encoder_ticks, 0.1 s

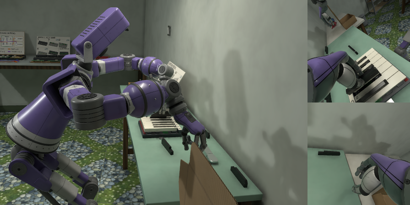R joints 150 81 -111 111 -120 85 -105, 499 -445 973, 0 -1 -100, 70 -71 0, 27, tips 15 26 125, 24 68 126, 6 68 125, -10 40 66. L joints 127 38 -95 93 115 -68 -46, 504 71 922, 0 14 -99, 11 98 14, 6, tips 16 -36 124, 23 -58 125, 7 -56 126, -10 -43 56. Torso joints 353. Base. Camera 192 -1229 1415, 19 93 -32, 98 -18 5
3750,2969,784,3311,685,3014,856,27,15,26,125,24,68,126,6,68,125,-10,40,66,3493,2484,968,3111,3358,1279,1528,6,16,-36,124,23,-58,125,7,-56,126,-10,-43,56,353,0,0,2048

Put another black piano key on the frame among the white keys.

3750,2969,784,3311,685,3014,856,27,15,26,125,24,68,125,6,67,125,-10,40,65,3479,2490,964,3109,3343,1289,1528,0,16,-47,121,22,-53,123,6,-49,123,-10,-42,56,353,0,0,2048
